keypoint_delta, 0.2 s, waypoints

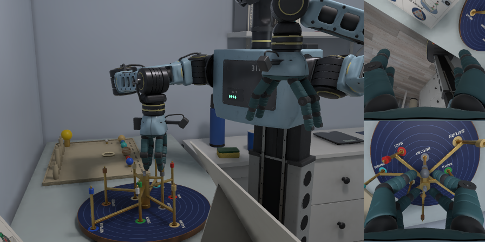R -74 303 889, 0 100 1, -10 1 -99, 25, tips 19 -20 131, 19 21 131, -19 17 131, -19 -16 131. L 205 142 697, 0 100 0, -70 0 71, 112, tips 19 66 131, 19 -66 131, -19 -66 131, -19 66 131. Base. Camera 448, 0 21 98, 100 0 0

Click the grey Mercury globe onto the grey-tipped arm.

R500497500499501496500501505t500501500i500497500m500501500r500498500 L500500500 B500500500
